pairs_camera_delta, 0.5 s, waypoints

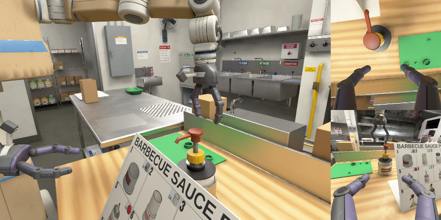R -230 120 463, 96 9 25, 22 26 -94, 75, tips 0 -46 146, 0 45 146. L 122 16 569, 9 96 27, -43 -21 88, 70, tips 0 43 146, 0 -44 146. Camera 436, -5 -96 -28

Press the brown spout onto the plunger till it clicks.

R: position x=+0 y=+0 z=+1 rotation rx=+0.0 ry=+0.5 rz=+0.2 grip=-1 thumb thumb_x=+0 thumb_y=+0 thumb_z=+0 index index_x=+0 index_y=+0 index_z=+0 | L: position x=-17 y=-45 z=+59 rotation rx=-0.2 ry=+0.6 rz=+2.1 grip=-1 thumb thumb_x=+0 thumb_y=+0 thumb_z=+0 index index_x=+0 index_y=+0 index_z=+0
